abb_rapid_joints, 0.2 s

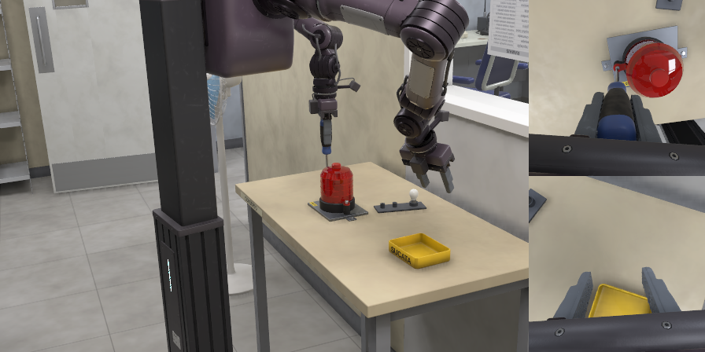R joints 56 71 -103 115 -16 -34 -88, 428 -247 944, 48 13 -87, 26 -97 0, 55. L joints 88 40 -119 108 -61 -11 -49, 400 172 977, 0 0 -100, -41 -91 0, 29. Torso joints 919. Base. Camera -651 -1378 1476, 45 84 -31, 87 -49 -5
T_ROB_R: MoveAbsJ [55.6,70.9,-102.8,114.9,-16.5,-34.0,-87.7], vmax, fine, tool0;
T_ROB_R: g_MoveTo 55.5;
T_ROB_L: MoveAbsJ [87.6,40.4,-119.0,107.9,-61.2,-11.1,-48.7], vmax, fine, tool0;
T_ROB_L: g_MoveTo 28.9;
Set_torso [919.3];
Set_base [0.0,0.0,0.0];

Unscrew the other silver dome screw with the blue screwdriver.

T_ROB_L: MoveAbsJ [90.2,39.3,-122.3,108.2,-59.2,-9.8,-75.4], vmax, fine, tool0;
T_ROB_L: g_MoveTo 0.0;
